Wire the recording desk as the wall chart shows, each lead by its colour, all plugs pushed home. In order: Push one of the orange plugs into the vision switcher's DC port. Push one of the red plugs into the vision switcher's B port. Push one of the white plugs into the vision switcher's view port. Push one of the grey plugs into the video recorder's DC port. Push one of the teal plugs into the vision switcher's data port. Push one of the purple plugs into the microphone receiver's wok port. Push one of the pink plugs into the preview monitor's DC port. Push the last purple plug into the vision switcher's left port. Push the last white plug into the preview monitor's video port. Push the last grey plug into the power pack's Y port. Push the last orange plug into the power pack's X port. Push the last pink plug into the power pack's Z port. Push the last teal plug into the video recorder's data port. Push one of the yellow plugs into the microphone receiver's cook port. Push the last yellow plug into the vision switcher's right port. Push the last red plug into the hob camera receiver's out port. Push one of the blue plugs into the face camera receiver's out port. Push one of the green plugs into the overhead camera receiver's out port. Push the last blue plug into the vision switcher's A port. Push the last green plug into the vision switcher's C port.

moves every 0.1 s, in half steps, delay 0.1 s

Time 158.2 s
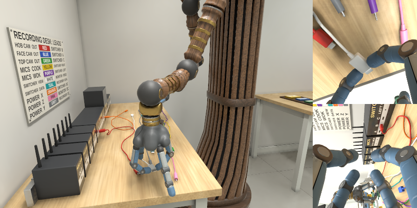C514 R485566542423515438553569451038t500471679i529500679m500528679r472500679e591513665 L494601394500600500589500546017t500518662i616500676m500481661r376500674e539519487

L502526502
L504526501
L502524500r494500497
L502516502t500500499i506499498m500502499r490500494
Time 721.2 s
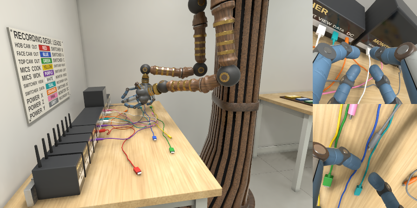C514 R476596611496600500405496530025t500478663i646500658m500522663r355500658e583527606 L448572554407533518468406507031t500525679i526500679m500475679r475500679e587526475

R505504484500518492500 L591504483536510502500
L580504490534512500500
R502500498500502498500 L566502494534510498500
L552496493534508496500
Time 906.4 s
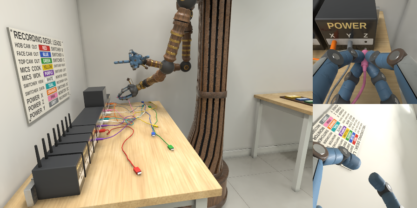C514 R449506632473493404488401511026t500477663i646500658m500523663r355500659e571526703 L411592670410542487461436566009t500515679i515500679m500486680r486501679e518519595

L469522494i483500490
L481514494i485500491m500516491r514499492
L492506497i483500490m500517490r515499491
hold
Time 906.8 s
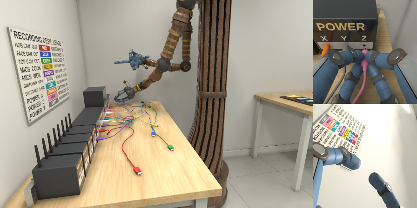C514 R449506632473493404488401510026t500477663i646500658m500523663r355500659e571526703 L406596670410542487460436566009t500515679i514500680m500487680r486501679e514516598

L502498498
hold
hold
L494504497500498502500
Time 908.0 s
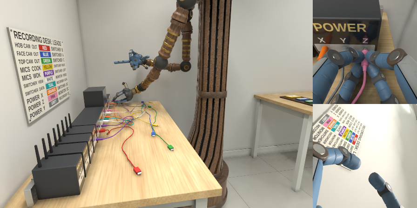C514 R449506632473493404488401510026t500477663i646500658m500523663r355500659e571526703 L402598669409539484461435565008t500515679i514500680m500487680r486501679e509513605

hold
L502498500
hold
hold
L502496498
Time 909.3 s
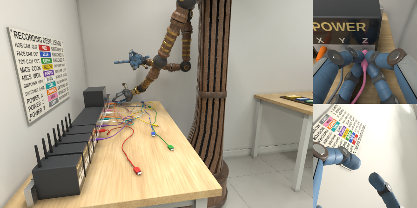C514 R449506632473493404488401511026t500477663i646500658m500523663r355500659e571526703 L401600669409537484462435566008t500514679i514500679m500487680r486501679e508511608

hold
L497498496502498498500
L497498496
hold
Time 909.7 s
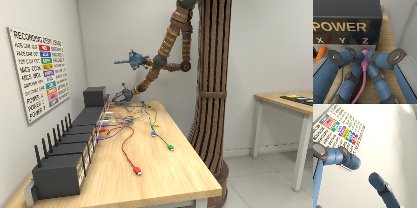C514 R449506632473493404488401511026t500477663i646500658m500523663r355500659e571526703 L401600669409539484461435565008t500514679i514500679m500487680r486500679e508510608

L497498496500500500500
hold
Lt500487492i481500488m500520488r518500489
L496498497t500484490i476500485m500525484r523500486
L492498497t500483490i475500484r523500485
L487498496i475501484
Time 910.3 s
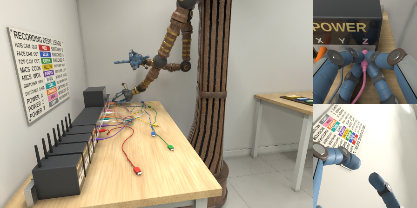C514 R449506632473493404488401511026t500477663i646500658m500523663r355500659e571526703 L401600669409538484461435565008t500514679i514499679m500487680r487500678e508510608

L485498494
L485498494m501526483
L483498494
R500500498 L483498494
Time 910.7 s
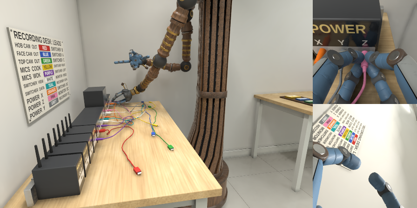C514 R449506632473493404488401511026t500477663i646500658m500523663r355500659e571526703 L400600669409538484461435566007t500513678i514499679m499486680r487500678e507509609

hold
hold
L499498496t500485491i477501486m501524485r521500487
L506498499t500488493i481501489m501520488r518500490
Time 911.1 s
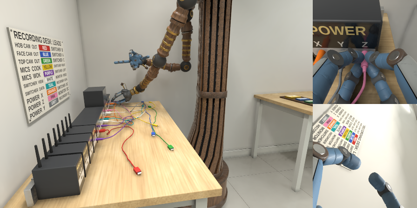C514 R449506632473493404488401511026t500477663i646500658m500523663r355500659e571526703 L399599668409538484461435565007t500513679i514499679m500487680r487500678e506509610

L506498499t500489494i483501490m500518490r515500491
Lt500490495i484501491m500517491r514500492
Lt500494496i490501493m500511493r509500494
Lt500503498i501501497m500499497r498499498
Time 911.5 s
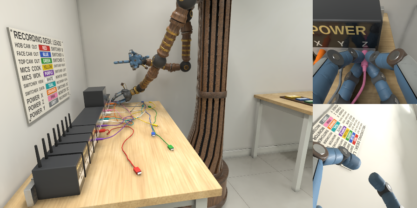C514 R448506632473493404488401510026t500477663i646500658m500523663r355500659e571526703 L399599668409538484461435565008t500514679i514499679m500486680r486501679e507509609

L502498498t500508500i508501499m500491499r491499500
Lt500509501i509501501m500490500r490499501
Li508500501m500490500
Lt500502500i503500501r497500501
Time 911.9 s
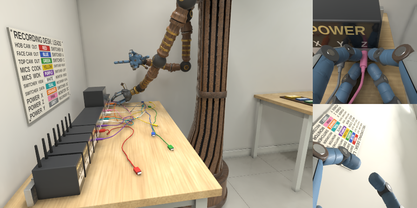C514 R449506632473493404488401511026t500477663i646500658m500523663r355500659e571526703 L399599669409539484461435565024t500523679i522500679m500479678r478500678e507509609

L506496497m500495500
L510494497m500496501
L514490498
L518486500m500498501
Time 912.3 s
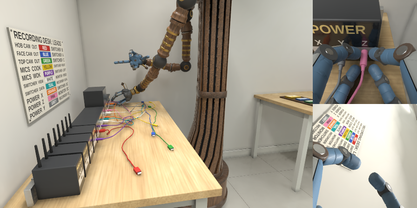C514 R449506632473493404488401511026t500477663i646500658m500523663r355500659e571526703 L400599669409539484461435565029t500523679i524500679m500475678r477500679e507510608

L524482499m500499501
L528482500m500500501
L518488502m499501501
L508494499
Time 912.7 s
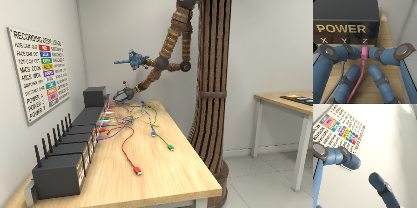C514 R449506632473493404488401510026t500477663i646500658m500523663r355500659e571526703 L405596669409539484461435565030t500523679i523500679m501474679r477500679e511514603

Lm499502500
L500498498m500502500
Lm500502499
hold
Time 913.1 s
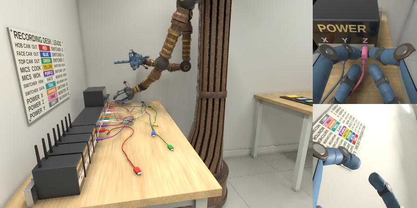C514 R449506632473493404488401511026t500477663i646500658m500523663r355500659e571526703 L405596669409539484461435565028t500523679i523500679m500476680r477500679e511514602

hold
L518486500501500496500t500504500i504500500m500496500r496500500
L535472503503500492500
L553458503502500486500
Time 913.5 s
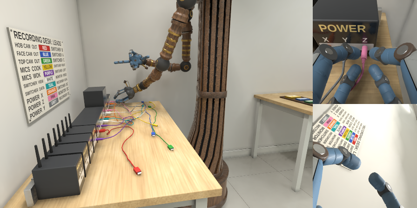C514 R449506632473493404488401511026t500477663i646500658m500523663r355500659e571526703 L407594670410541484459436565031t500525679i525500679m500475679r475500679e513515601

L567448503502500484500
L570446497504500483500
L567454485507500489500
L550476455511502507500
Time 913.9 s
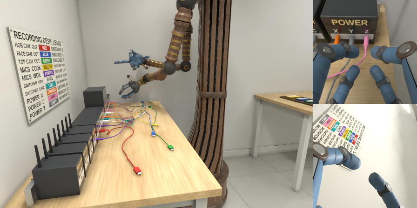C514 R449506632473493404488401511026t500477663i646500658m500523663r355500659e571526703 L421584670416552486452439563035t500527679i527500679m500473679r473500679e524522590

L537500430513504524500
L542508424516506530500
L557502430520508530500
L573494444524512525500
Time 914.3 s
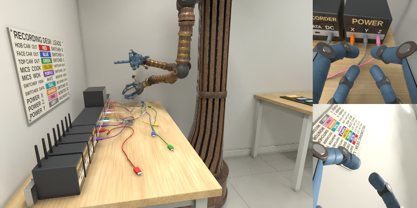C514 R449506632473493404488401510026t500477663i646500658m500523663r355500659e571526703 L430582657409541495463427557035t500527679i527500679m500473679r473500679e544527576

L585488458527514519500
L587480470530512514500
L582476481534510510500
L571474486535508503500
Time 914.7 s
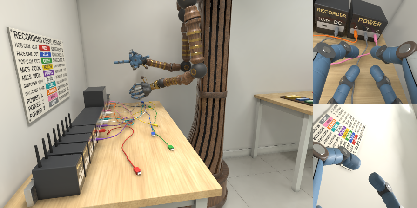C514 R449506632473493404488401510026t500477663i646500658m500523663r355500659e571526703 L448578650405530511477412542035t500527679i527500679m500473679r473500679e571526563

L563472490534508499500
L555470491536506499500
L549470491536506497500
L543470492536506495500
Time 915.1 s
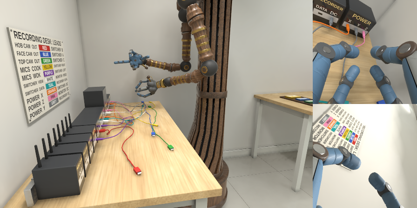C514 R449506632473493404488401511026t500477663i646500658m500523663r355500659e571526703 L460572648407527523477404519035t500527679i527500679m500473679r473500679e585522554

L537470491535504493500
L533472490533504494500
L529474490533504494500
L525476489535504491500
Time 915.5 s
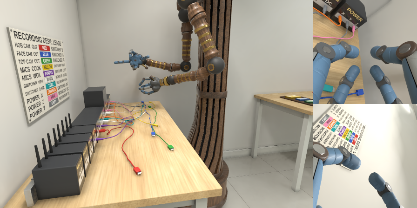C514 R449506632473493404488401510026t500477663i646500658m500523663r355500659e571526703 L468565646409525533472404494035t500527679i527500679m500473679r473500679e593518546

L520478487535506491500
L516482486533506492500
L514488486533506490500
L510492485533508490500
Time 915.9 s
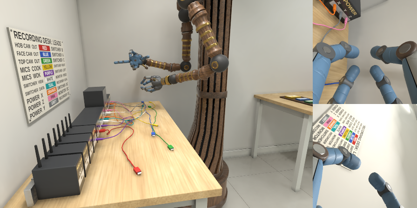C514 R449506632473493404488401510026t500477663i646500658m500523663r355500659e571526703 L472561644412522543464411471035t500527679i527500679m500473679r473500679e596514538

L506500481533510490500
L497510476531510490500e465496446
L491520475527512490500e450498444
L489524477521512491500e435498440
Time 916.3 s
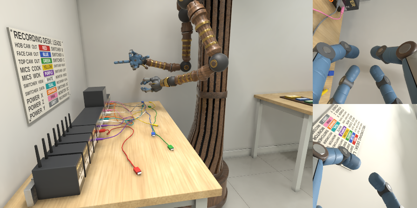C514 R449506632473493404488401510026t500477663i646500658m500523663r355500659e571527703 L472562640417518554454424455035t500527679i527500679m500473679r473500679e592513527

L485520482517510492500e428496443
L488512489509506495500
L497504496
L502500498500500500500
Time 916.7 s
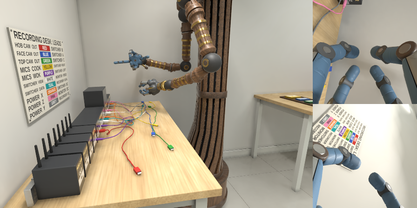C514 R448506631473493404488401510026t500477663i646500658m500523663r355500659e571526703 L470566637422516561447431450035t500527679i527500679m500473679r473500679e578512516

hold
hold
B499504501
B497514503
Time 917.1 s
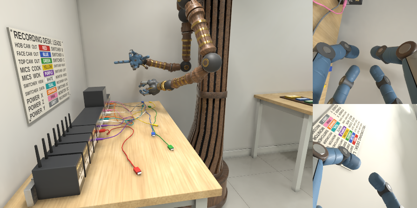C514 R449506632473493404488401510026t500477663i646500658m500523663r355500659e571526703 L470566637422516561447431450035t500527679i527500679m500473679r473500679e578512516

B493527505
B490539508
B487548510
B486554512
